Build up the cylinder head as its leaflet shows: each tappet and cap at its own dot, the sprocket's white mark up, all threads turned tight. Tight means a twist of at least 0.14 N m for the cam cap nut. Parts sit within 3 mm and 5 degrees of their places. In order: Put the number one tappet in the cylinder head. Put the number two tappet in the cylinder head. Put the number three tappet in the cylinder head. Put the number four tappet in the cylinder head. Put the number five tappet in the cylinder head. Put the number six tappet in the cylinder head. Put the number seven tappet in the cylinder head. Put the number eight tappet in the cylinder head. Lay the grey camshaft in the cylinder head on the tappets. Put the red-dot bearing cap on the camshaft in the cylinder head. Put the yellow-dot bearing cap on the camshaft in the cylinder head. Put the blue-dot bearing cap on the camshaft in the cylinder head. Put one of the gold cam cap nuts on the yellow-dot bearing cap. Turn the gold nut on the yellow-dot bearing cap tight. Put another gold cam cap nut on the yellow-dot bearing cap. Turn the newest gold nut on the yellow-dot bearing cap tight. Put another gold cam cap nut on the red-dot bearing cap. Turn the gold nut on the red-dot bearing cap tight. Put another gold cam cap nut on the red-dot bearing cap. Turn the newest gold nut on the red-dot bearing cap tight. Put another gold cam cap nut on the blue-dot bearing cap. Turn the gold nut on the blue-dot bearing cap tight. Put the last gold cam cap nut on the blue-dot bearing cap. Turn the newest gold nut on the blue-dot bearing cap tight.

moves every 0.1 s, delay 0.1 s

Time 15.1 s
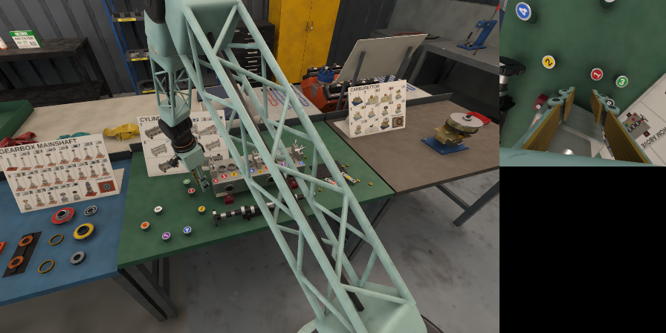C543 R444690422511599509438500578041e471506363 E484543

R493499499499505502507
R485499498498512504500
R475498497497519507500
R470498495496522508500
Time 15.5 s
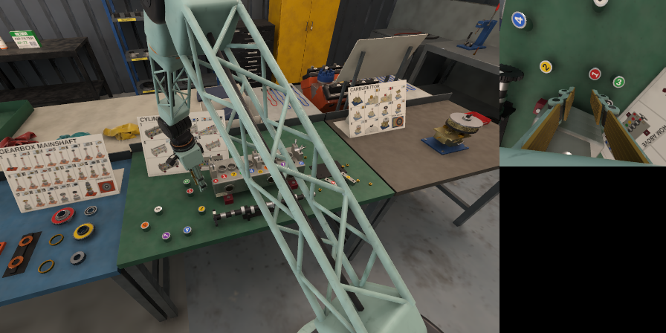C543 R441689422509599507444499583044e471506363 E484543

R474497496496520507500
R481499497497514505500
R491499499498507504500
R497499499
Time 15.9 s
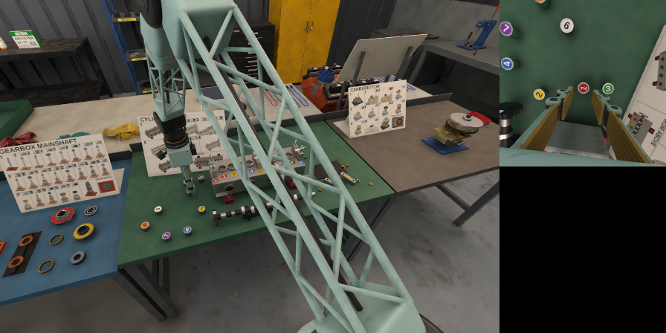C543 R430688420502600501471500596048e469508363 E484543

hold
hold
R498509499
R497517499
